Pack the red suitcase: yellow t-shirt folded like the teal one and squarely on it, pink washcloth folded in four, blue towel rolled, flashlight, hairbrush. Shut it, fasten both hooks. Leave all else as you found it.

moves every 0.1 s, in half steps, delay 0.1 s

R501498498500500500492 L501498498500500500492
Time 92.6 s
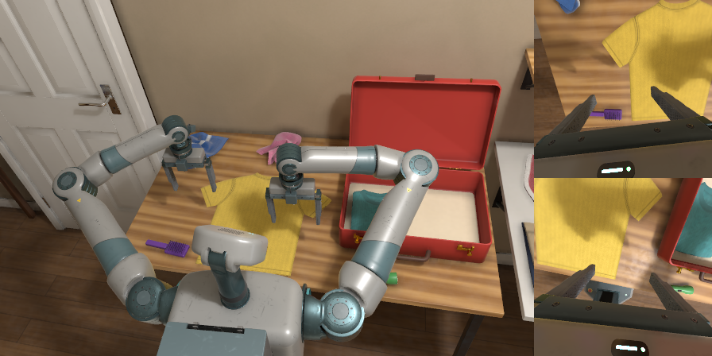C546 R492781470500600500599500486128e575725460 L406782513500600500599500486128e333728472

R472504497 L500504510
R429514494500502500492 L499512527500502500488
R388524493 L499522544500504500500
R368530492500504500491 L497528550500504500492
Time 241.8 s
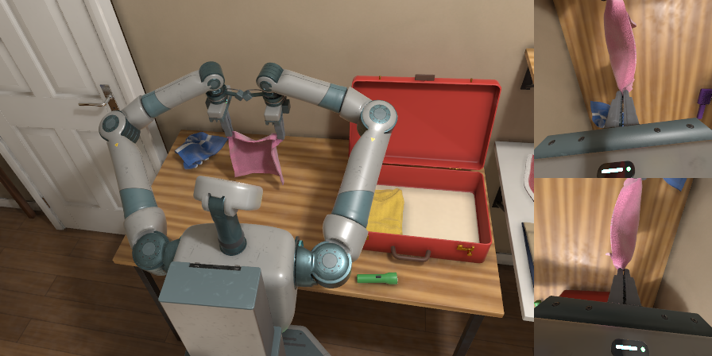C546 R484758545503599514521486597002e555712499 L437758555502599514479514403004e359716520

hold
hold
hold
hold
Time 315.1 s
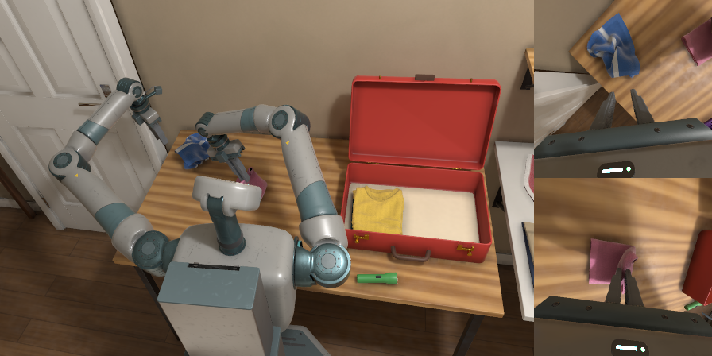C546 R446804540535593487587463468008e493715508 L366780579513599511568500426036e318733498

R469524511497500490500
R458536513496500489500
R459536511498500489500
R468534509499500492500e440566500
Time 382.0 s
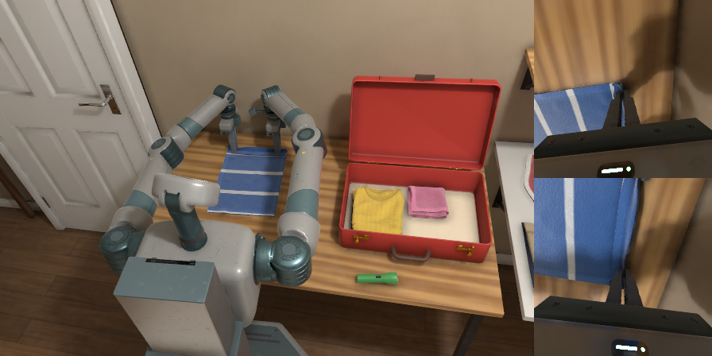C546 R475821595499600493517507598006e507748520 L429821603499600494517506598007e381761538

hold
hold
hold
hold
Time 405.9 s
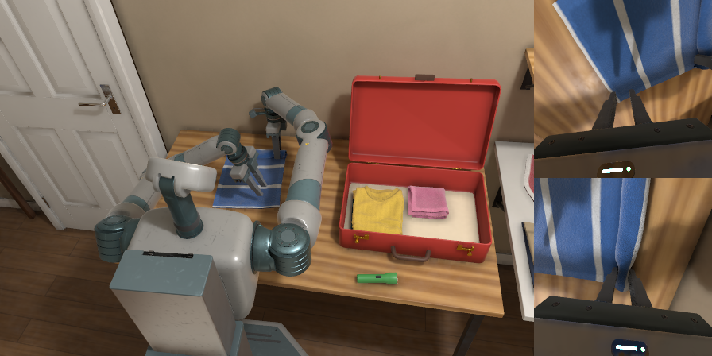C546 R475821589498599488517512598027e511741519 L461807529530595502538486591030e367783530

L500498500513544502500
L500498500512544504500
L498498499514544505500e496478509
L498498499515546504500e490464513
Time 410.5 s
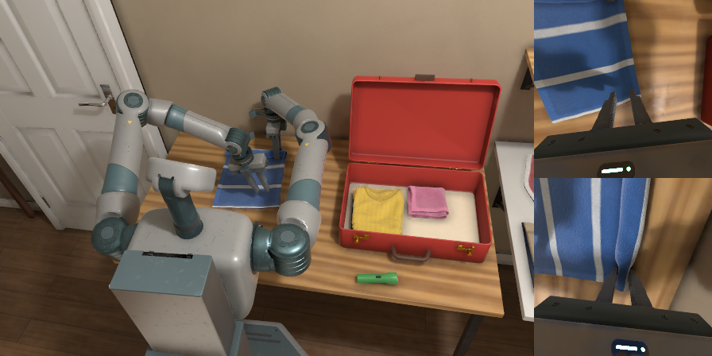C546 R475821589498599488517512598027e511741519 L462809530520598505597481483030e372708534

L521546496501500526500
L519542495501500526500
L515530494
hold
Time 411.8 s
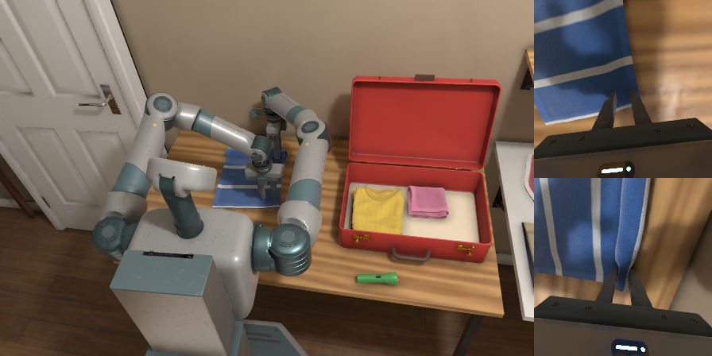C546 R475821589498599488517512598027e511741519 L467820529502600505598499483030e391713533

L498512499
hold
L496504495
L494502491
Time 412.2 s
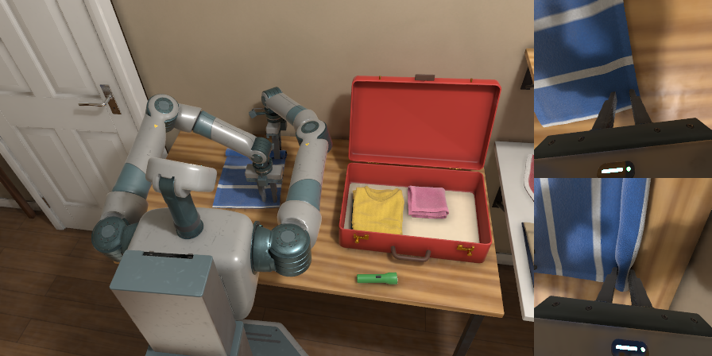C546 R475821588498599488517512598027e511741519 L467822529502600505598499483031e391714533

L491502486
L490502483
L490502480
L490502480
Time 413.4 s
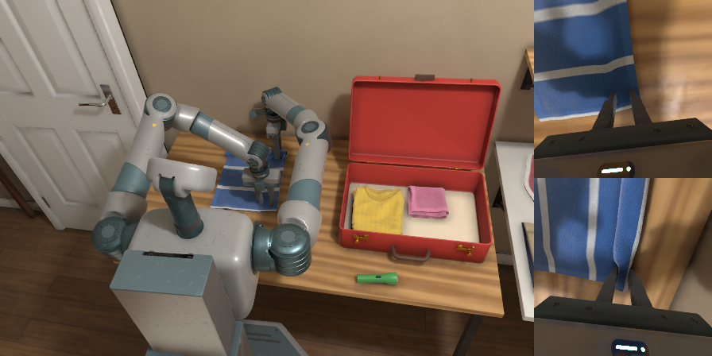C546 R475821589498599488517512598027e511741519 L464822525502600505598499483030e390712533

L494462501499510502506
L492448507499514502500
L492446511499518502500
L489456514499522502500
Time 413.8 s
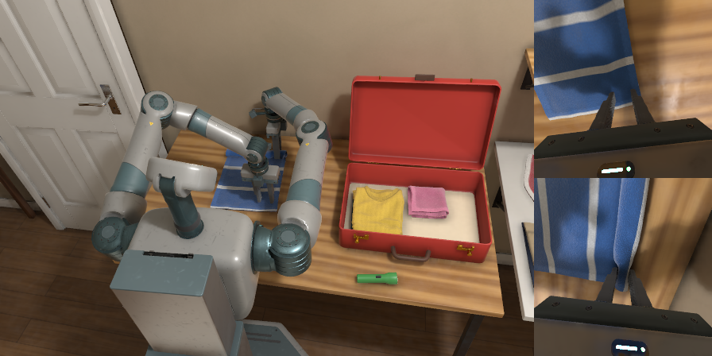C546 R475821589498599488517512598027e511741519 L463816525501600505597500477036e388710533

L487466520499524502505
L481474528499528502500
L479476534499532502500
L473478542499536502500e464504505
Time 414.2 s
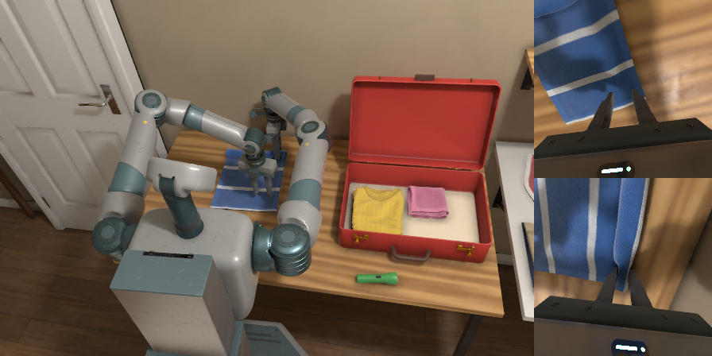C546 R475821589498599488517512598027e511741519 L461811529501600504593500463041e384708533

L469480547500540500505
L466482552499542502500
L463482555499544502500
L462484559499544502500
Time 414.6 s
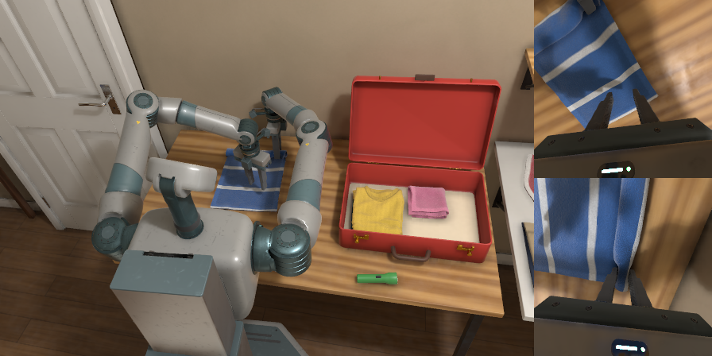C546 R475821589498599488517512598027e511741519 L456808537501600503582501443046e377709534

L462486564499546502505
L460488565499546502500
L459490567499546502500e468520506
L461490568499546502500e474518505
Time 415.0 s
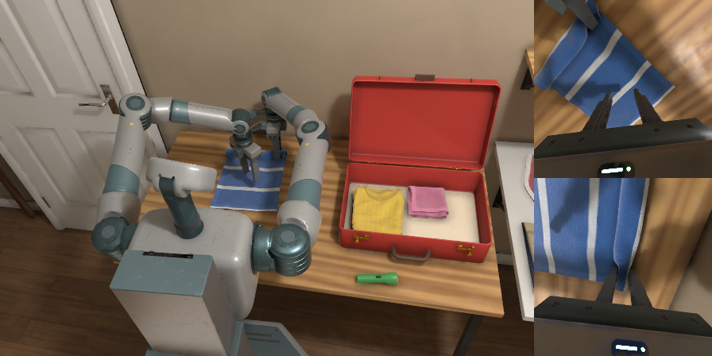C546 R475821589498599488517512598027e511741519 L450806548501600501565500424051e370712535

L462492567499546502505
L465494566499544502500
L465496566499540502500
L465498569499540502500
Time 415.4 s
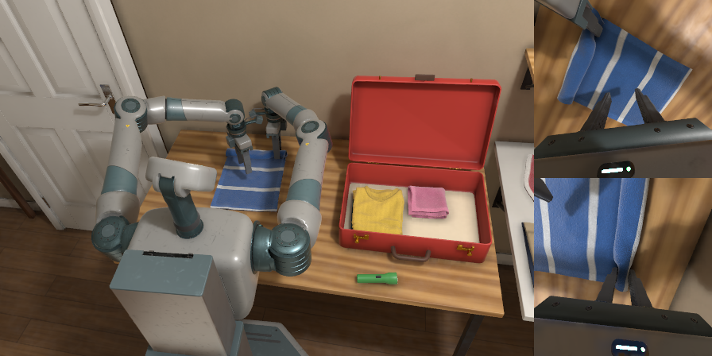C546 R475821589498599488517512598027e511741519 L444804560500600499543499410056e365715536

L466502572499540502500
L465506579497544500500
L463510585496546499500e514534508
L464514588494546501500e522538507
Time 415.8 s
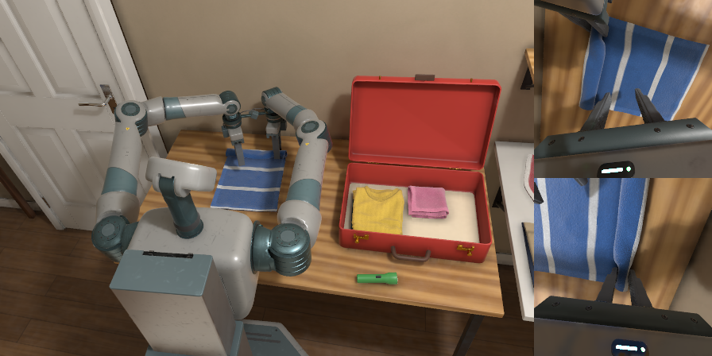C546 R475821589498599488517512598027e511741519 L438805572499600498520498402056e364719537

L464516588494544501500
L468518581496542499500
L471520571494538498500
L478522556496528499500
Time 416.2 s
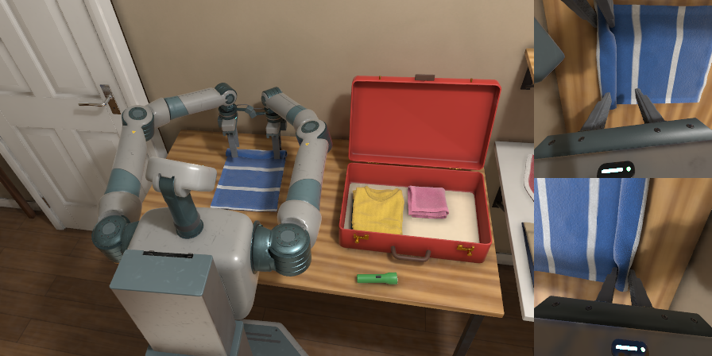C546 R475821589498599488517512598027e511741519 L433808587499600493495493400056e367726538

L486524542496520499500
L493526525497512500500
L496526515497506500500
L498530506496502502500
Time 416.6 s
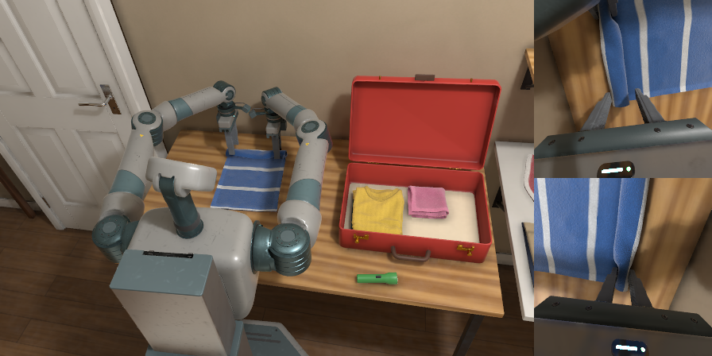C546 R475821589498599488517512598027e511741519 L430812594498599490484490402056e373732539

L500534503
L500538500
L501538498497500500500
L500528497
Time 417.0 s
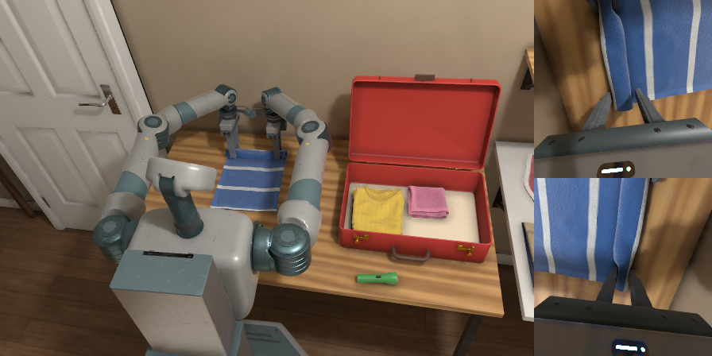C546 R475821589498599488517512598027e511741519 L430818595498599488483488402056e376737539

hold
hold
hold
hold
hold
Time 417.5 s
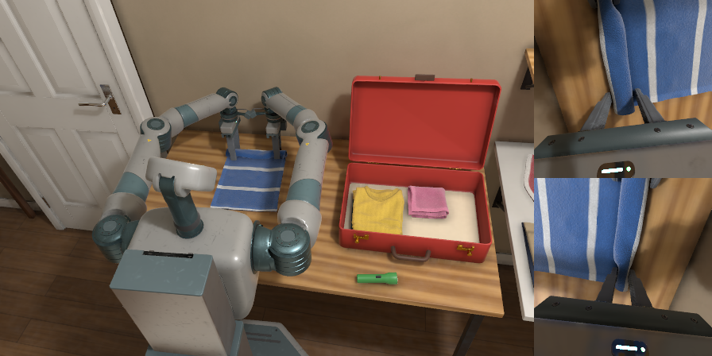C546 R475821589498599488517512598027e511741519 L430821595498599487483487402056e378740539

hold
L498496496
hold
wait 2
R501498498500500500497 L500498500500500500492
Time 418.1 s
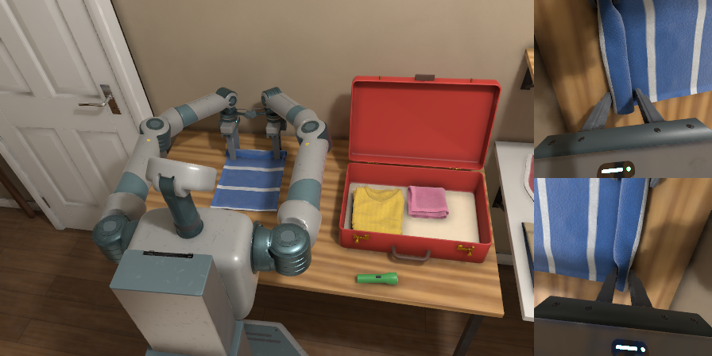C546 R475821589498599488517512598027e511741519 L430821595498599487483487402056e377739539

R500498500500500500496 L500500503500500500482
L501500506
R500498500500500500497 L501500506502500501490
hold
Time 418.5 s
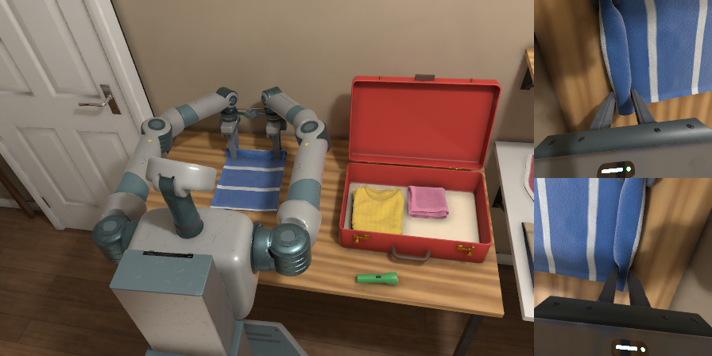C546 R475821589498599488517512598020e510741519 L430821596498599487483487402028e378740539

L502498501
hold
hold
hold
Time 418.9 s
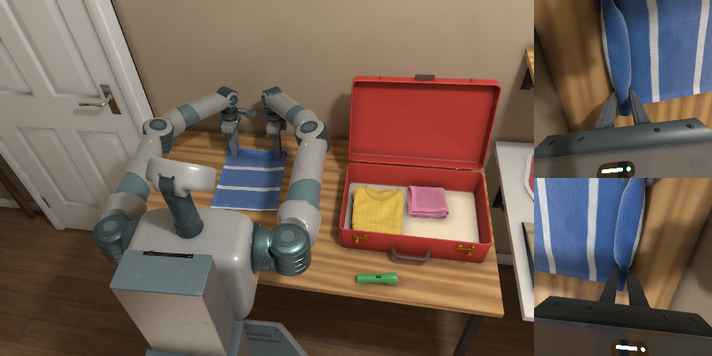C546 R475821589498599488517513598020e510741519 L430821597497599488483487402029e380740539

R500500497500500500497 L500498497500500500490
L498498499
hold
R500498497
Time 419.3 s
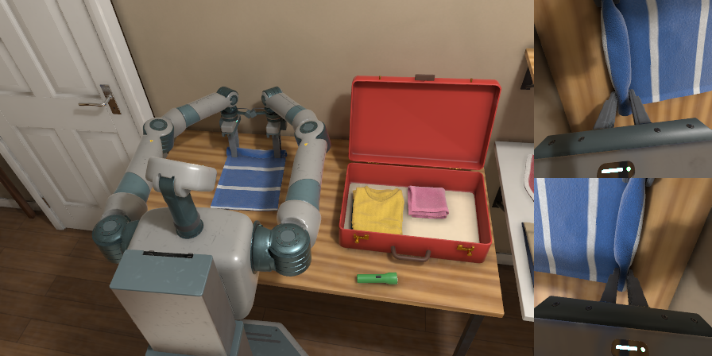C546 R475821589498599487517513598018e510741519 L430821597497599487483487402029e380740538

hold
hold
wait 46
L500496497
R500496497504500501500 L500496497503500500500
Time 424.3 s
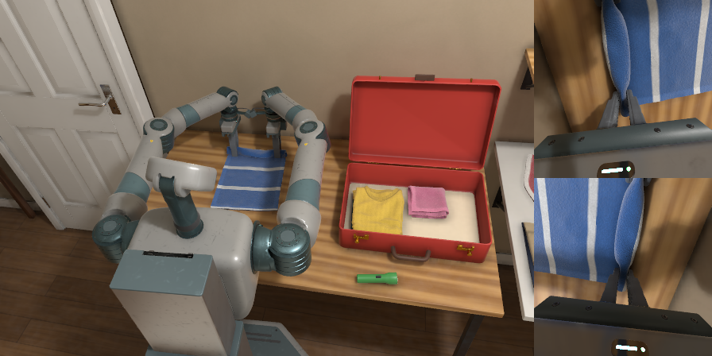C546 R475821589498599487517513598018e510741519 L430821597497599487483487402019e380740538

R500496497508500499500 L500494497507500498500
R502494497514500498500 L498494496512500497500e469482501
R502492497519500495500 L498492496520500497500
R501492496526500495500 L496492495526500495500
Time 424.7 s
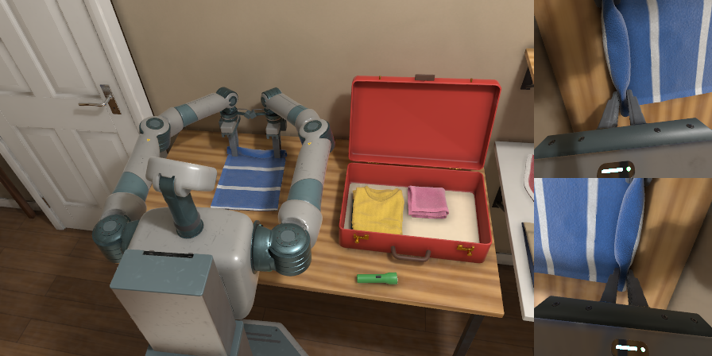C546 R475821589499600492517508598018e513740519 L430821597498600492483492402019e377739539

R501492496532500494500 L499492494532500494500
R499492494536500495500 L499492494535500494500
R499490494539500495500 L499492494538500493500
R499492494539500495500 L499490494540500493500e445470493
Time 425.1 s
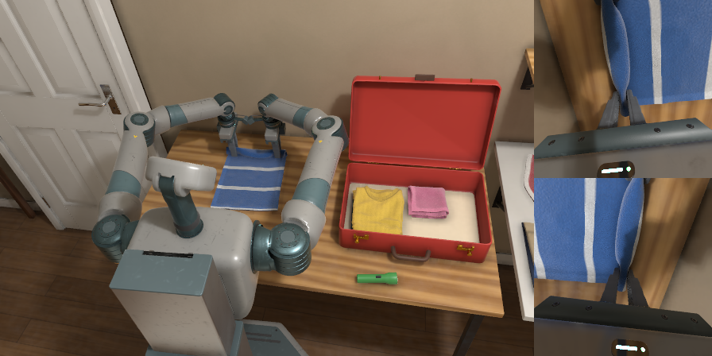C546 R475820589503599511517489598018e523736516 L430820597501599510483510402019e365733539

R499492494540500493500e542478481 L499492494542500491500e449468491
R498492496540500493500e536482482 L501490496540500493500
R498492496539498495500e528484486 L500492493539500492500
R499494494539498495500 L499494494536500492500
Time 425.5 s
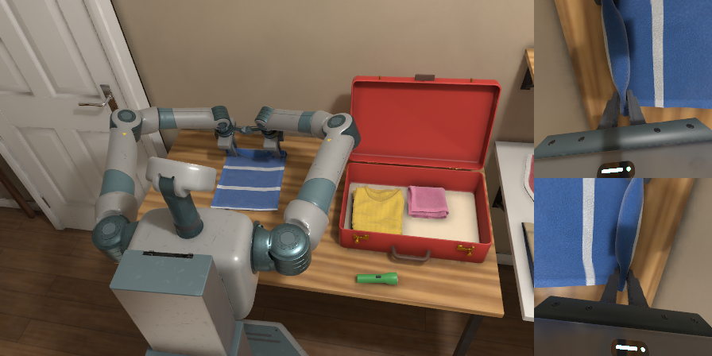C546 R475819588507594534516466593018e532731512 L430819596504594533484534407019e356727537

R499494494538500493500 L499494494536502492500
R500494493538500493500 L499494494538502493500
R498494493539500495500 L500494493540502493500
R500496493540500493500 L500496493542500494500
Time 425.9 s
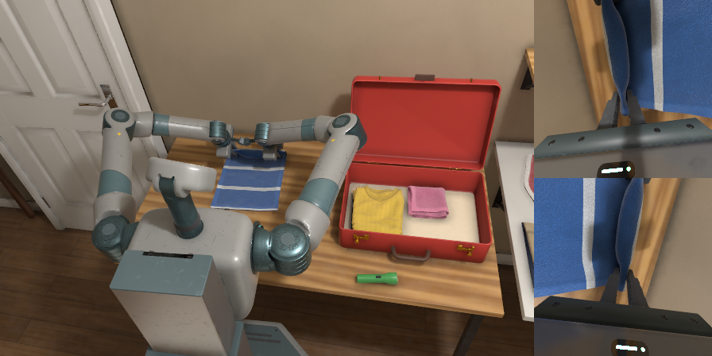C546 R475818588510584553514446583018e536730510 L430818595509585553485553417019e351725536

R500496493543500493500 L499494492543500493500
R498494493546500492500 L500494493546500492500e490544503
R498494493548500493500 L500494493547500491500
R496494492549500492500e494552505 L500494493549500492500e499540504
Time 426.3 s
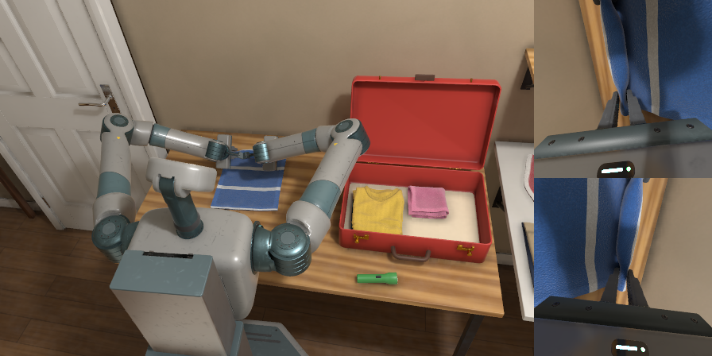C546 R475817587513568572512427567018e538735509 L430818594512568572488573433019e348730536

R498494493546500492500 L500494493546500492500e502566504
R496494495535498494500 L502494494535500494500
hold
hold
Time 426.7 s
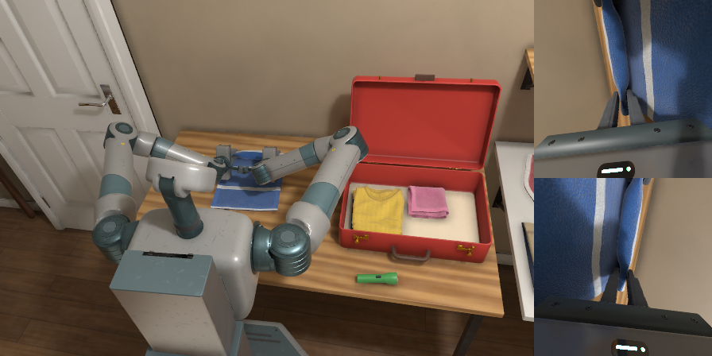C546 R475817586515548586508413548018e537743510 L430817593514549586492587451019e348739537

hold
hold
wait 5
R500496497500500500505 L500496500502500501505
R500494497503500500510 L500494500503500500510
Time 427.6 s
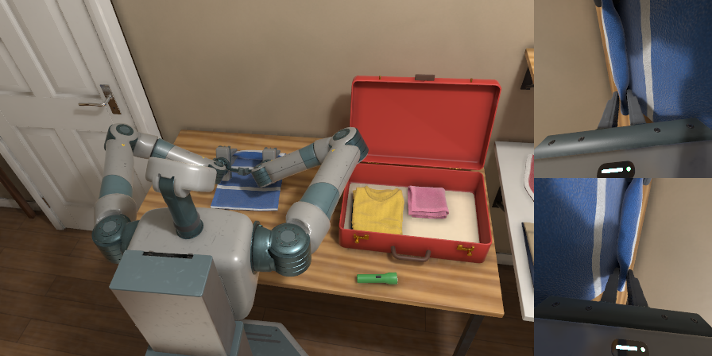C546 R475817586515547587508412546018e537744510 L430817593514548587492588453019e347741537

R500492497 L500494497
R501494496500500500500 L499496494500500500500
R498492489494500501500 L498494489494500501500
R497490480488500503505 L497492480488500503504
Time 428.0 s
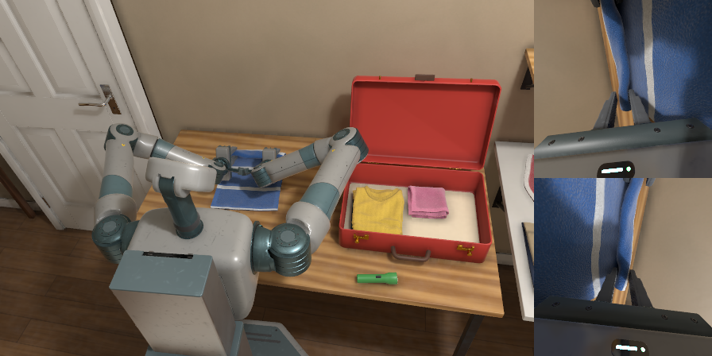C546 R475816586515546587508411545028e537744510 L430816594514547587492589454028e347741537

R496490472479500504500 L496492472479500504500
R497492470472502504504 L496494469472500504505
R497496475469500504500 L497494475469500504500e495452496
R496498482469500504505 L497496480468500506505
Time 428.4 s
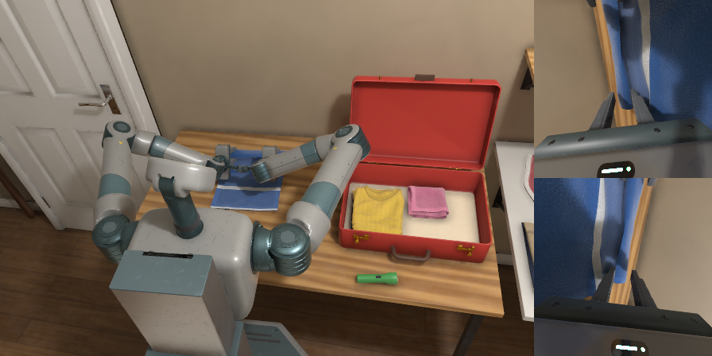C546 R475815582514555583510416554037e539740509 L429815590513555582490584446037e346737536

R498498489468500506500 L498496489468500506500
R500498490468500506505e500458497 L500498490468500506505
R500496493468500506500e500458497 L500498493466500505500
R499498492465500506505 L500498493465500506504
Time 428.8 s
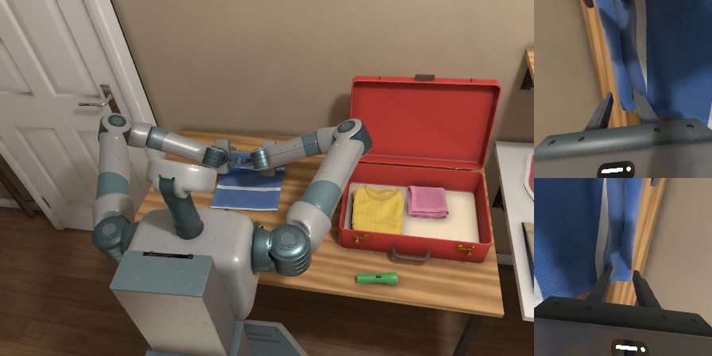C546 R474815580512569571512428568047e540734508 L429815588511569571488572432047e346729536

R499498494464500505500 L499498494464500505500
R498498496462500507504 L499498494462500507505
R498498496462500507500 L500498497461500505500
R498498496462500507500 L500496497464500505500
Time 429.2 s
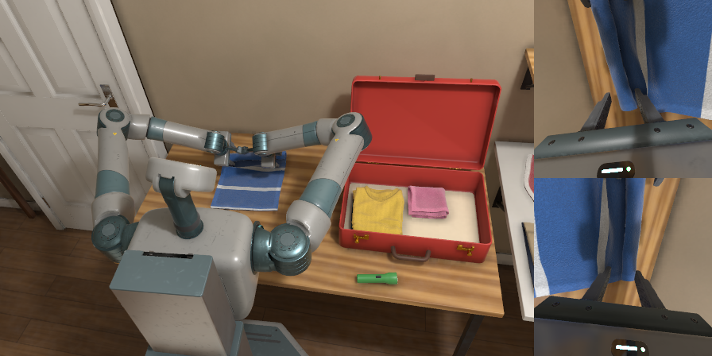C546 R474815579510582556514443581056e539728508 L429816587509583555486556418056e347723535

R498498496474500505500 L502496497473500502500
R498496499485500504500 Le512494501
L500498497494500501500
hold
